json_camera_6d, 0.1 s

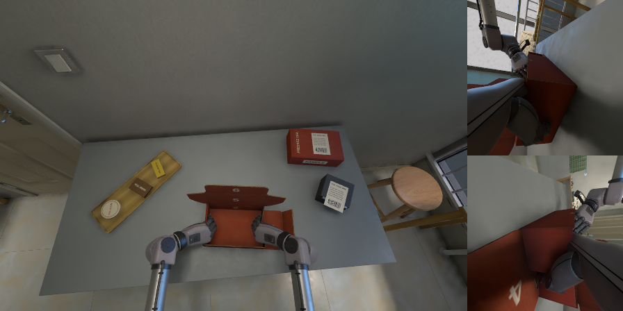R 112 284 847, -7 -27 96, -99 12 -4, 0, tips 15 40 123, 21 53 126, 5 50 125, -11 48 121, -28 47 109. L -106 285 835, 17 -22 96, -99 -5 16, 4, tips 11 -34 121, 21 -53 124, 5 -54 124, -11 -55 121, -30 -57 109. Base. Head 0 63. Camera 905, 0 -45 -89
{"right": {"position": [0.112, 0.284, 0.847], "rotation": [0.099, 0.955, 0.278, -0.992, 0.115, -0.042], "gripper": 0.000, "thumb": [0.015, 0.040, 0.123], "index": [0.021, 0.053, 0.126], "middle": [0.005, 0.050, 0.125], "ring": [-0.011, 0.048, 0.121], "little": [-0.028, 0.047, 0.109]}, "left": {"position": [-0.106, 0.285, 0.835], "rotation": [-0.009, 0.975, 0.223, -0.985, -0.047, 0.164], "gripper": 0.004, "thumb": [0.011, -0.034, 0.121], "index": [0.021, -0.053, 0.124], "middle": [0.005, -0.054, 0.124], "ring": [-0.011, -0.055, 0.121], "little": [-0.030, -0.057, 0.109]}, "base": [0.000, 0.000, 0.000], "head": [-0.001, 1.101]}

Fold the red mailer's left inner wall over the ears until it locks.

{"right": {"position": [0.112, 0.294, 0.853], "rotation": [0.108, 0.949, 0.298, -0.990, 0.129, -0.053], "gripper": 0.000, "thumb": [0.019, 0.068, 0.110], "index": [0.019, 0.033, 0.117], "middle": [0.005, 0.043, 0.121], "ring": [-0.011, 0.047, 0.120], "little": [-0.028, 0.047, 0.109]}, "left": {"position": [-0.104, 0.284, 0.843], "rotation": [-0.026, 0.974, 0.224, -0.981, -0.068, 0.180], "gripper": 0.000, "thumb": [0.012, -0.037, 0.121], "index": [0.021, -0.051, 0.123], "middle": [0.005, -0.052, 0.124], "ring": [-0.011, -0.054, 0.121], "little": [-0.030, -0.057, 0.109]}, "base": [0.000, 0.000, 0.000], "head": [-0.001, 1.101]}
